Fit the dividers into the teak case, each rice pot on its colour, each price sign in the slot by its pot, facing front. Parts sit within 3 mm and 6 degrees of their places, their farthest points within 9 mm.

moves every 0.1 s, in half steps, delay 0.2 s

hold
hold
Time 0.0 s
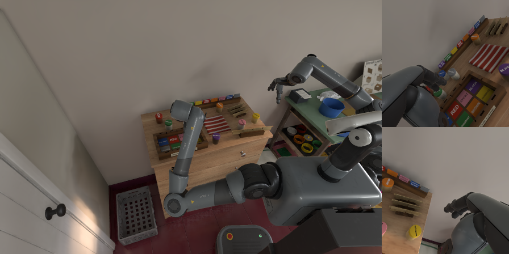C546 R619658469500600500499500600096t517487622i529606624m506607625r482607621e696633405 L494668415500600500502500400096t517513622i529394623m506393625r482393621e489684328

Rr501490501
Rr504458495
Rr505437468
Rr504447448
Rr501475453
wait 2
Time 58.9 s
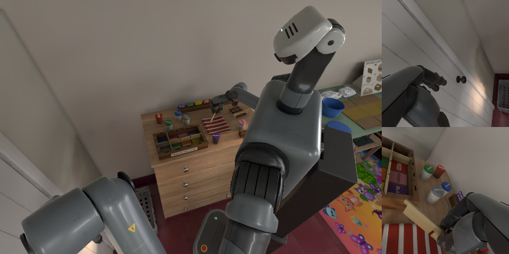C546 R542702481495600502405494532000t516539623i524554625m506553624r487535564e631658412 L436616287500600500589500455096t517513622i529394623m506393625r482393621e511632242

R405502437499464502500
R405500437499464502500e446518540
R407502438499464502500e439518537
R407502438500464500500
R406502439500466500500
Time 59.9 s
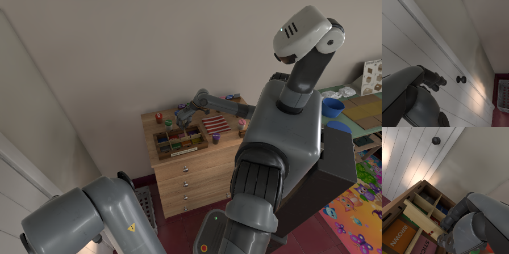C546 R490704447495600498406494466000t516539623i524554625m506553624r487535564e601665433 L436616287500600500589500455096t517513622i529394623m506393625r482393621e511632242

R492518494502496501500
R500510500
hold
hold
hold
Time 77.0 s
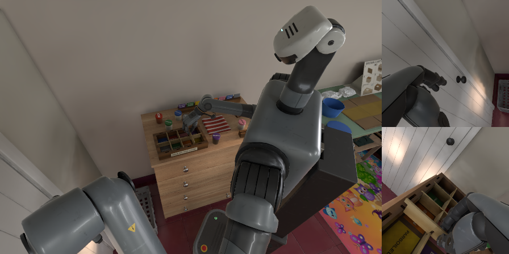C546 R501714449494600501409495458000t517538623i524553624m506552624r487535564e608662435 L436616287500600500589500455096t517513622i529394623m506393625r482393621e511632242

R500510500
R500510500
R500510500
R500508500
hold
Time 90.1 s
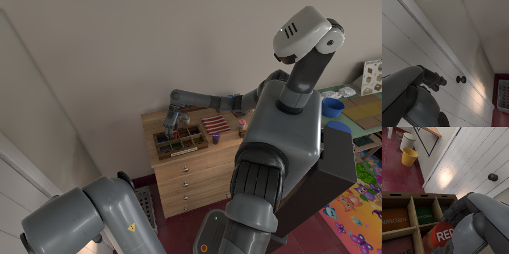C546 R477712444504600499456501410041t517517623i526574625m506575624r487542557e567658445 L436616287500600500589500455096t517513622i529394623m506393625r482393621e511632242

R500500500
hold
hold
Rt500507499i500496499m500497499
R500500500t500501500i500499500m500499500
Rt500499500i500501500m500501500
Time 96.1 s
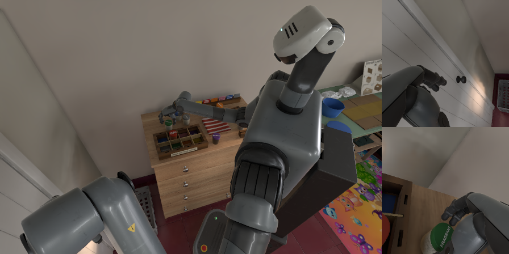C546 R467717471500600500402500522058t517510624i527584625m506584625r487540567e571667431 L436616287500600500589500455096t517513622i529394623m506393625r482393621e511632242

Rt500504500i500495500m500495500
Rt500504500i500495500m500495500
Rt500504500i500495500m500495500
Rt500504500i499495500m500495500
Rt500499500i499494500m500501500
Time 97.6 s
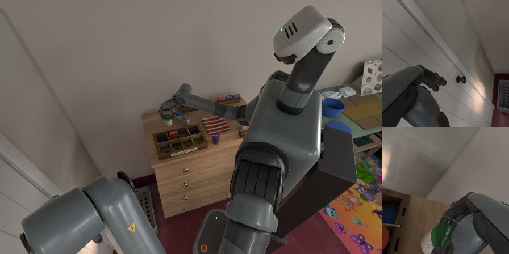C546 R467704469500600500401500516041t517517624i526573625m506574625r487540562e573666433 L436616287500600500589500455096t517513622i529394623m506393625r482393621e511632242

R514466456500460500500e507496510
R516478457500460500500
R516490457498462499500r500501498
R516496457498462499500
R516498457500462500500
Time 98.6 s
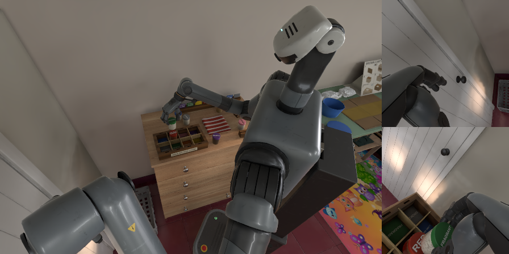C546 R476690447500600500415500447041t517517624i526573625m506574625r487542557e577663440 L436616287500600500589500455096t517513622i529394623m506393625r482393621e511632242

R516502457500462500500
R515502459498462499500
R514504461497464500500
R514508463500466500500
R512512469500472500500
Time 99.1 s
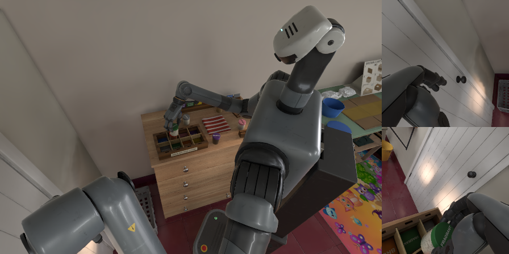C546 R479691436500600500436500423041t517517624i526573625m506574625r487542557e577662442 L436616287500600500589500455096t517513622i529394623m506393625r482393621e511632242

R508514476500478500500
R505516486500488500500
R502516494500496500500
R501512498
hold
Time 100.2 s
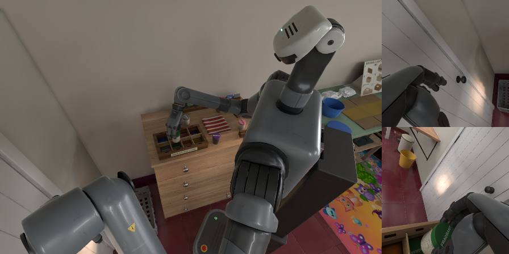C546 R482696429500600500456500410041t517517624i526573625m506574625r487542557e576662442 L436616287500600500589500455096t517513622i529394623m506393625r482393621e511632242

R500542500
R500542500
R501538498
R500532500
R500522500
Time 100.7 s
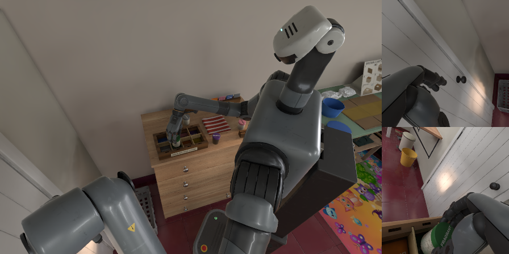C546 R482707428501600501456501410041t517517624i526573625m506574625r487542557e576663440 L436616287500600500589500455096t517513622i529394623m506393625r482393621e511632242

R500516500
R500510500
hold
R500500500t500514498i500493499r500501500
hold
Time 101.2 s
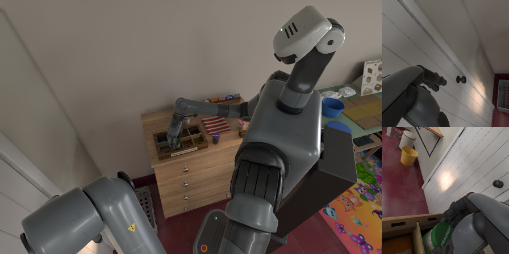C546 R482713428501600501456501410041t517517624i526573625m506574625r487542557e576664438 L436616287500600500589500455096t517513622i529394623m506393625r482393621e511632242

hold
Rt500507499i500497499m500496499
Rt501500500i500501500m500499500r500499500
Rt501499500m500501500
Rt501499500i500502500m500502500
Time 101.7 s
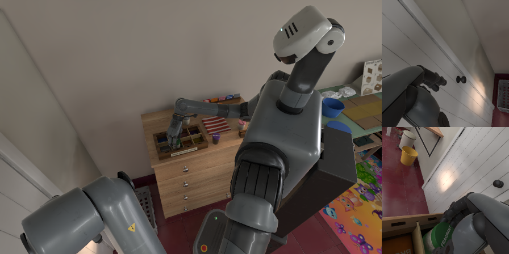C546 R482713428501600501456501410041t516516624i526573625m506574625r486543556e576664438 L436616287500600500589500455096t517513622i529394623m506393625r482393621e511632242

Rt500498500i500502500m500503500
Rt500498500i500503500m500503500
Rt500493500i501509500m500507500r500499504
Rt500496500i501508500r500499505
Rr500500507
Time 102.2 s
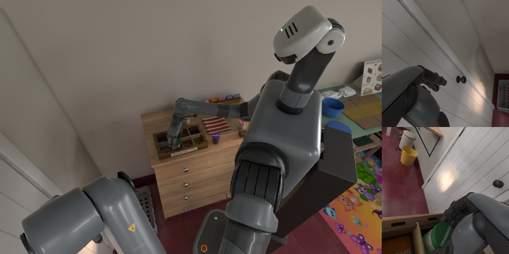C546 R482713428501600501456501410048t517513624i526577625m506578625r487542557e576664438 L436616287500600500589500455096t517513622i529394623m506393625r482393621e511632242

Ri500501500m500502500r500499506
Rr500499505
hold
R500496500
R500486500
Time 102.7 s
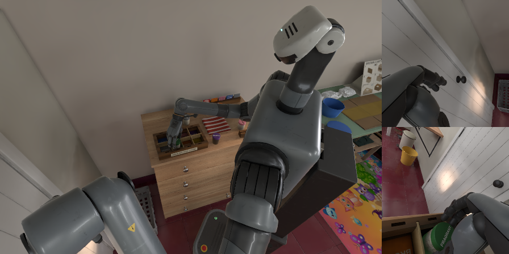C546 R482713428501600501456501410058t517509624i527583625m506583625r487540566e576664438 L436616287500600500589500455096t517513622i529394623m506393625r482393621e511632242

R500474503
R501462506500502500500
R500458520500508500500
R500464544498514499500
R501476570498522499500
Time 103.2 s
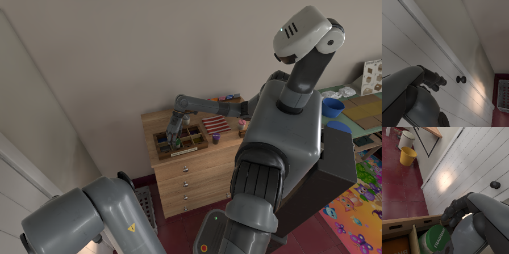C546 R482707429500600501454501411058t517509624i527583625m506584625r487540566e576663440 L436616287500600500589500455096t517513622i529394623m506393625r482393621e511632242

R501490592500530500500
R501500604500536500500
R502502607500536500500
R500502606500536500500
R500504606502536501500
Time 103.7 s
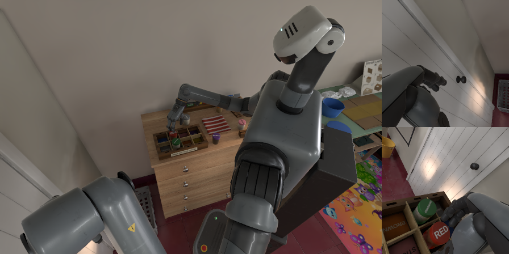C546 R482703451501600500433501425058t517509624i527583625m506584625r487540566e578661444 L436616287500600500589500455096t517513622i529394623m506393625r482393621e511632242

R500506606502536501500
R500506606500536500500
R501504602502534501500
R501508594502532501500
R500512582502528501500
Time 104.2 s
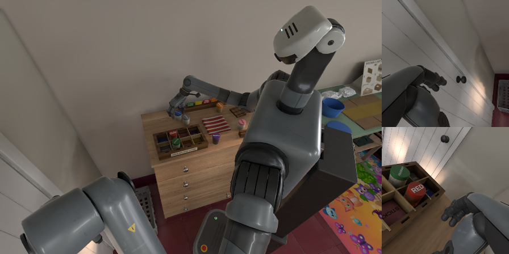C546 R482704480501600499413500451058t517509624i527583625m506584625r487540566e577657449 L436616287500600500589500455096t517513622i529394623m506393625r482393621e511632242

R500518562500522500500
R500520537500514500500
R500520517
R499514504
hold
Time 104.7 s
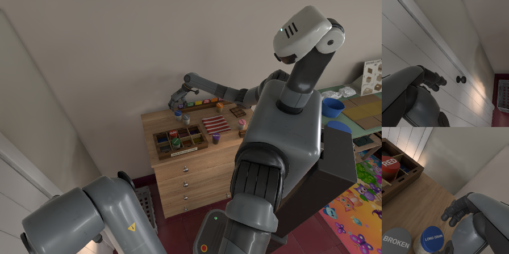C546 R482708497500600499405500470058t517509624i527583625m506584625r487540566e572654452 L436616287500600500589500455096t517513622i529394623m506393625r482393621e511632242

R501502498
hold
hold
R497510490t500498500i500503500m500503500
R494518484
R496526485
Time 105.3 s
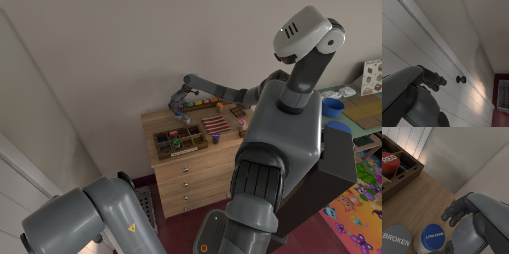C546 R482709497500600499405500470058t517509624i527583625m506584625r487540566e572654452 L436616287500600500589500455096t517513622i529394623m506393625r482393621e511632242

R499528494
R500526500
R499516502
R500508500
hold
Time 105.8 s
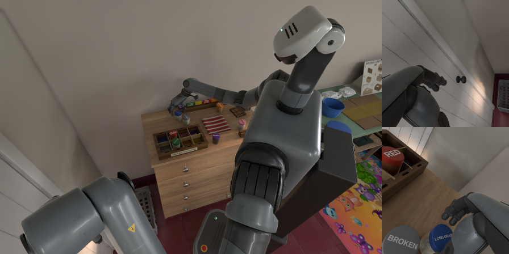C546 R481716495500600499405500470062t517508624i527586625m506586625r487540566e571655450 L436616287500600500589500455096t517513622i529394623m506393625r482393621e511632242

hold
hold
R500502500t500505500i500496500m500495500
hold
R500502500i500496500m500495500
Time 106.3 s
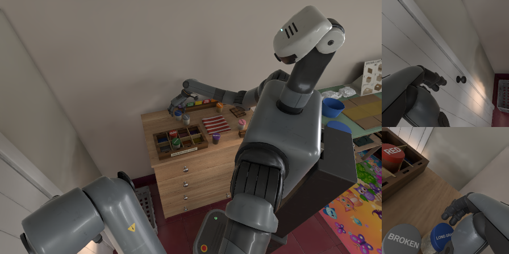C546 R481717495500600499405500470062t517508624i527586625m506586625r487540566e570655450 L436616287500600500589500455096t517513622i529394623m506393625r482393621e511632242

Rt500504500i500496500m500495500
Rt500504500i500495500m500495500
Ri500495500m500495500
Rt500504500i500495500m500495500
Rt500504500i499495500m500495500
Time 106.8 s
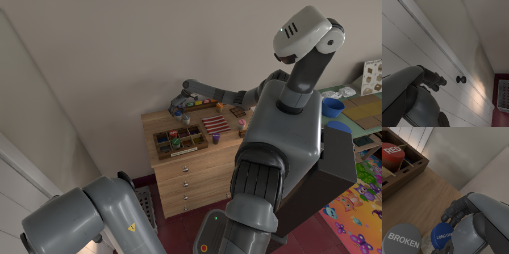C546 R481717495500600499405500470049t517514624i527580625m506579625r487540566e570655450 L436616287500600500589500455096t517513622i529394623m506393625r482393621e511632242

Rt500499500i499494500m500499500
Ri499494500
Rt500505499i500498499m500497499
R502490501t501513498i500498499m500495498r500500498
R500476500t501517498i500496499m500493498r500500497
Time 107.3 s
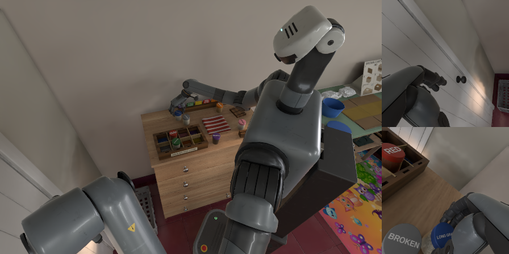C546 R481717495500600499405500470044t516514624i526573625m506575625r487540566e570655450 L436616287500600500589500455096t517513622i529394623m506393625r482393621e511632242

R498454499t501515498
R497434493502498501500i499493499m500492498r500500497e510500503
R494414481500492500500r500500497
R489408467500486500500
R482420450500478500500r500500497
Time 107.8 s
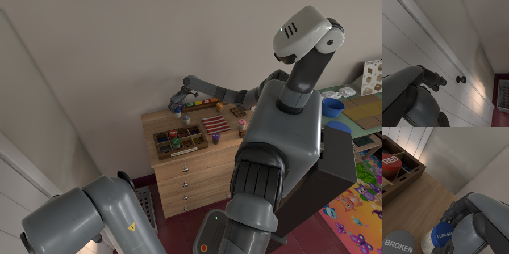C546 R481710494500600500405500470041t517517623i526574625m506574624r487540564e573655450 L436616287500600500589500455096t517513622i529394623m506393625r482393621e511632242

R476440434500472500500
R470466419500466500500
R466486411498462499500r500501498
R466498407498462499500
R467500409500462500500
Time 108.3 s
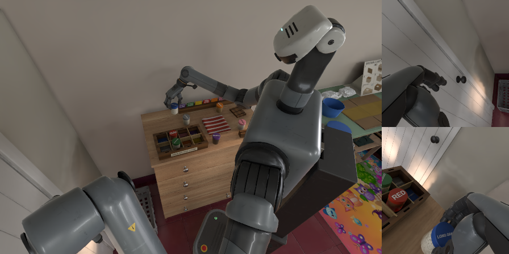C546 R477691482500600501412500453041t517517623i526574625m506574624r487540559e571654451 L436616287500600500589500455096t517513622i529394623m506393625r482393621e511632242

R466502407500462500500r500501499
R467500409499462502500
R469502413499464502500
R471506420500468500500
R476514434500474500500
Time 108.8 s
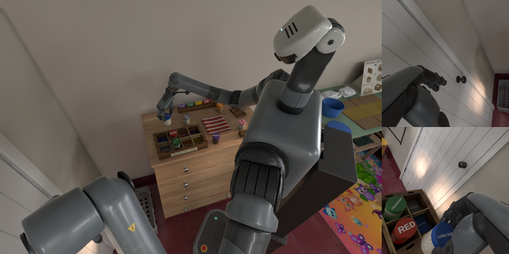C546 R466690455500600500437500422041t517517623i526574625m506574624r487542557e562654448 L436616287500600500589500455096t517513622i529394623m506393625r482393621e511632242

R483518451498480499500
R492520474498488499500
R497518490
hold
hold
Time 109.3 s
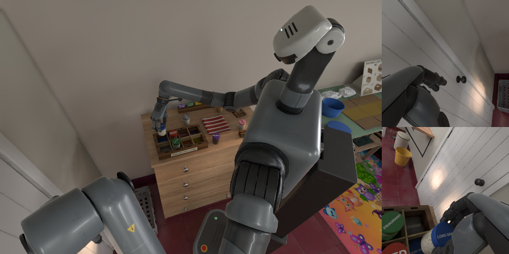C546 R461694439501600500455500410041t517517623i526574625m506574624r487542557e554653444 L436616287500600500589500455096t517513622i529394623m506393625r482393621e511632242

hold
R500500500
R500502500
R500512500500500503500
R500522500
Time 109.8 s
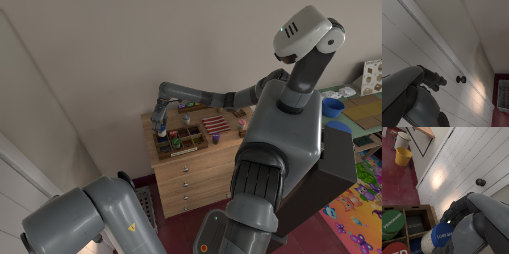C546 R461696439500600500455500410041t517517623i526574625m506574624r487542557e554653444 L436616287500600500589500455096t517513622i529394623m506393625r482393621e511632242

R500532500
R500538500
R500542500
R500542500
R500538500
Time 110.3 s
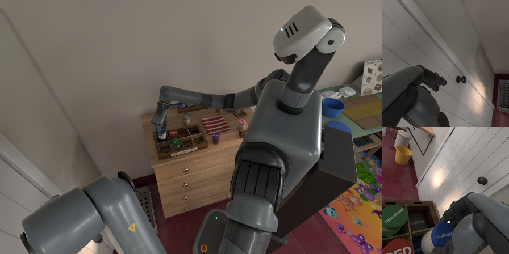C546 R461703439499600500456500410041t517517623i526574625m506574624r487542557e554654443 L436616287500600500589500455096t517513622i529394623m506393625r482393621e511632242

R500532500
R500522500
R500514500
R500508500
R500504500
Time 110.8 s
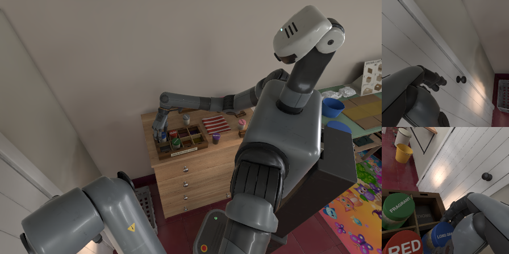C546 R461712439499600500456500410041t517517623i526574625m506574624r487542557e553655441 L436616287500600500589500455096t517513622i529394623m506393625r482393621e511632242

hold
R501500498
hold
hold
Rt501510499i500495499m500494499r500501499
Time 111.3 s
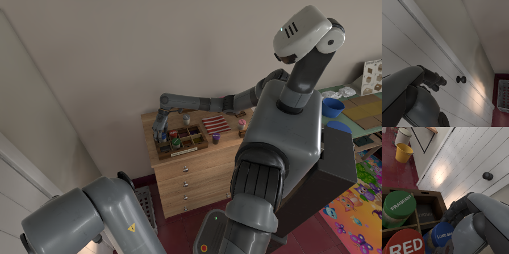C546 R461713439499600500456500410041t517517623i526574625m506574624r487542557e553655441 L436616287500600500589500455096t517513622i529394623m506393625r482393621e511632242

Rt500503500i500498500m500498500r500501500
Rt500499500i500501500m500501500r500499500
Rt500499500i500502500r500499501
Rt500499500i500502500m500502500
Rt500498500i500503500m500502500
Rt500495500i501506500m500506500r500500501
Rt500494500i501507500m500507500r500499505
R500500500t500496500r500499505
Rr500499506
Rr500500505
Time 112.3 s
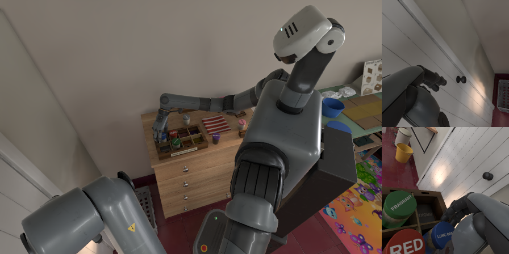C546 R461713439499600500456500410053t516511624i527581625m506581625r487541559e553655441 L436616287500600500589500455096t517513622i529394623m506393625r482393621e511632242

Rt501500500r500500504
R500498500
R500490500
R502480501
R502468504
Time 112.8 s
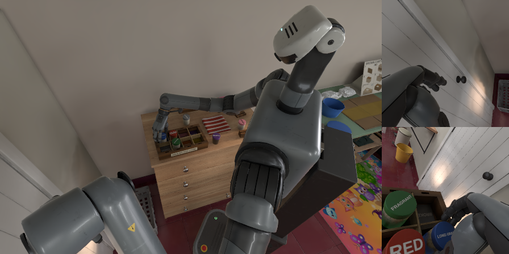C546 R461713439499600500456500410058t517509624i527583625m506583625r487540566e553655441 L436616287500600500589500455096t517513622i529394623m506393625r482393621e511632242

R507460507500502500500
R518462523500512500500
R531472542500520500500
R542482558500528500500
R550492568498532499500
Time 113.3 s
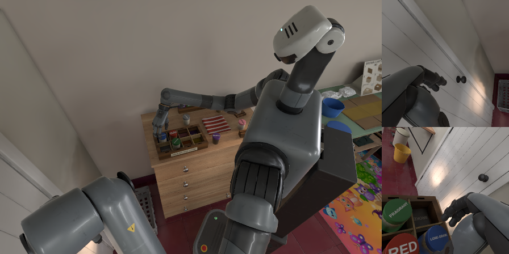C546 R462705441499600500452500412058t517509624i527583625m506583625r487541567e557655443 L436616287500600500589500455096t517513622i529394623m506393625r482393621e511632242

R555500574500534497500
R555502574501536498500e559514503
R555504574500536500500
R555504574500536500500
R555504574500536500500
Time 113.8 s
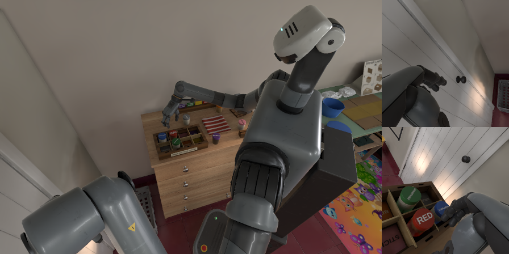C546 R475703459500600500429500430058t517509624i527583625m506583625r487541567e572658446 L436616287500600500589500455096t517513622i529394623m506393625r482393621e511632242

R553506573498536499500
R551508569498532499500
R546512563501530498500
R537516549501524498500
R527520534500518500500
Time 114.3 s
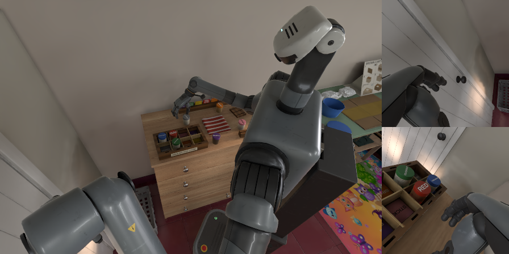C546 R490704478500600499410499457058t517509624i527583625m506583625r487541567e586659446 L436616287500600500589500455096t517513622i529394623m506393625r482393621e511632242

R515520521500510500500
R504518508
R499510502
hold
hold
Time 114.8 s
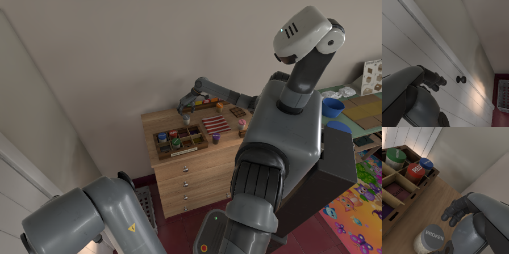C546 R496709487500600499405500470058t517509624i527583625m506583625r487541567e590660445 L436616287500600500589500455096t517513622i529394623m506393625r482393621e511632242

hold
R498506489t500498500i500503500m500503500
R496516482
R495526486
R498528496
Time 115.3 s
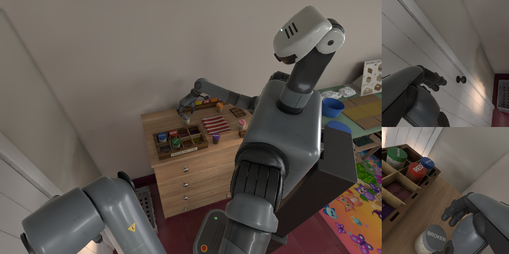C546 R496710485500600500405500469060t517509624i527585625m506585625r487541567e589660445 L436616287500600500589500455096t517513622i529394623m506393625r482393621e511632242

R500524500
R500516500
R500508500
hold
hold
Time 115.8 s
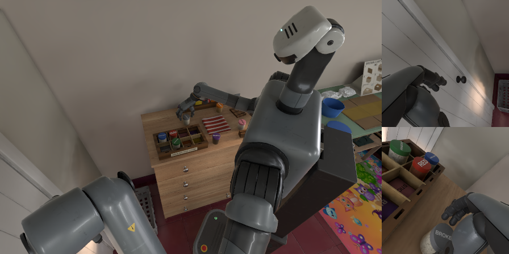C546 R495716484500600500405500470062t517508624i527586625m506586625r487541567e589661443 L436616287500600500589500455096t517513622i529394623m506393625r482393621e511632242

R500502500t500503500i500498500m500497500
R500504500t500505500i500496500m500495500
Ri500496500m500495500
Rt500504500i500495500m500495500
Rt500504500i500495500m500495500
Rt500504500i500495500m500495500
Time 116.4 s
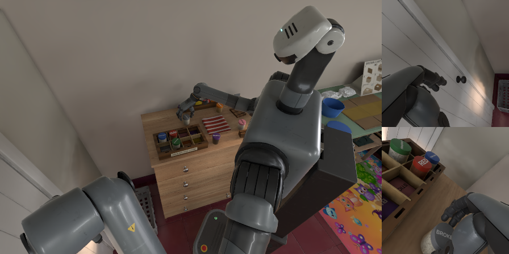C546 R495717484500600500405500470054t517512624i527582625m506582625r487541567e589661443 L436616287500600500589500455096t517513622i529394623m506393625r482393621e511632242

Rt500504500i500495500m500495500
Rt500504500i500495500m500495500
Rt500499500i499494500m500498500
Ri499494500m500500499
R500498500t500504499i500499499m500498499
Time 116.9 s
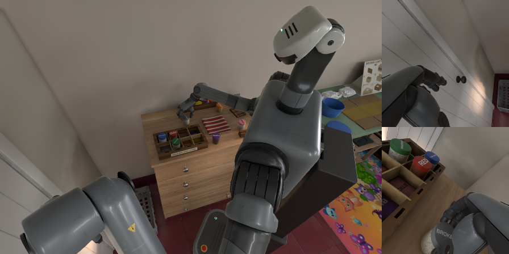C546 R495717484500600500405500470043t517516624i526575625m506575625r487541567e589661443 L436616287500600500589500455096t517513622i529394623m506393625r482393621e511632242

R500490500t501511499i500498499m500496499r500500498
R500476500t501516498i500496499m500493499r500500497
R500452497i500494499
R496432492500498500500i499493499m500492498r500500497
R491412481500492500500r500500497
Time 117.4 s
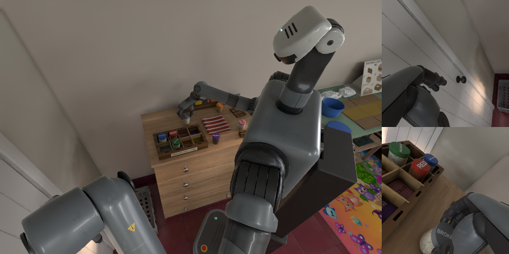C546 R495713484500600500405500470041t517517624i526574625m506575625r487541564e589661444 L436616287500600500589500455096t517513622i529394623m506393625r482393621e511632242

R485406467500488500500e495492511
R475422445500480500500r500500497
R465444428500472500500
R459470414500466500500
R453488404500464500500t501514498r500501497
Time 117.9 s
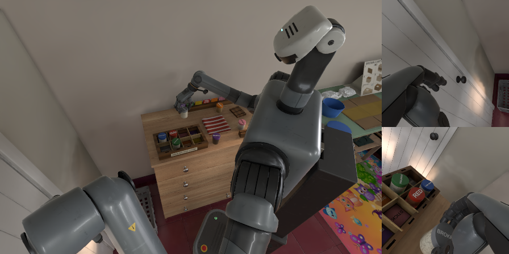C546 R491692475500600500409500458041t517517624i526573625m506574624r487541560e589659446 L436616287500600500589500455096t517513622i529394623m506393625r482393621e511632242

R452500399500462500500
R452500396500460500500
R452500396497462500500
R450502398497462500500r500501499
R454504403500464500500e438500483
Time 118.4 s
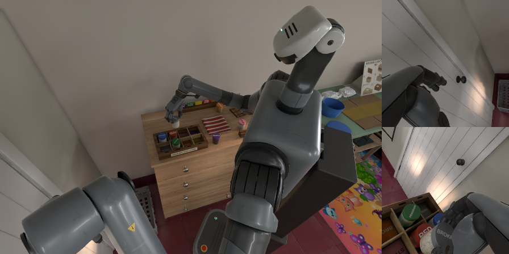C546 R478690449500600501429501430041t517517624i526573625m506574624r487542557e579659446 L436616287500600500589500455096t517513622i529394623m506393625r482393621e511632242

R457506410500466500500e441500480
R467514427500472500500e452498480
R474518447499480502500
R487520471499490502500
R497518490
